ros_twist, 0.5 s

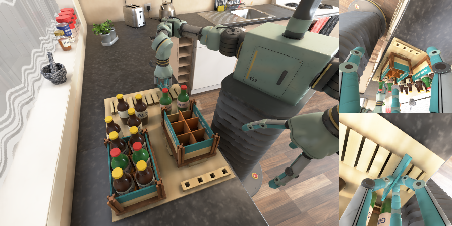R 308 -394 72, 0 0 -100, -92 40 0, 0, tips 0 -12 145, 6 4 144, -4 4 145. L 409 163 242, 3 -34 -94, 83 53 -17, 142, tips 0 82 147, 71 -41 147, -71 -40 147. Base. Camera 743 155 607, -45 -53 -72, -75 66 -2

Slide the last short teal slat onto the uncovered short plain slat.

right_twist: {linear: {x: 0.024, y: 0.064, z: 0.162}, angular: {x: -0.02, y: -0.02, z: 0.53}}
right_gripper: {position: 0.031}
right_thumb: {thumb_x: 0.000, thumb_y: 0.000, thumb_z: 0.000}
right_index: {index_x: 0.000, index_y: 0.000, index_z: 0.000}
right_middle: {middle_x: 0.000, middle_y: 0.000, middle_z: 0.000}
left_twist: {linear: {x: 0.000, y: 0.000, z: 0.000}, angular: {x: 0.00, y: 0.00, z: 0.00}}
left_gripper: {position: 0.142}
left_thumb: {thumb_x: 0.000, thumb_y: 0.000, thumb_z: 0.000}
left_index: {index_x: 0.000, index_y: 0.000, index_z: 0.000}
left_middle: {middle_x: 0.000, middle_y: 0.000, middle_z: 0.000}
cmd_vel: {linear: {x: 0.000, y: 0.000}, angular: {z: 0.000}}
